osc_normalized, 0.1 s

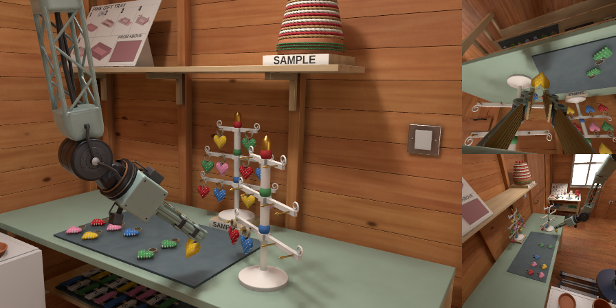R 838 -85 143, 75 -18 -63, 34 93 13, 26. Base. Camera 81 -736 510, 80 57 -17, 58 -81 1

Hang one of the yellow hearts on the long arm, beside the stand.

[-0.003, -0.126, -0.001, -0.061, -0.085, -0.037, 0.87, 0.000, 0.000, 0.000]
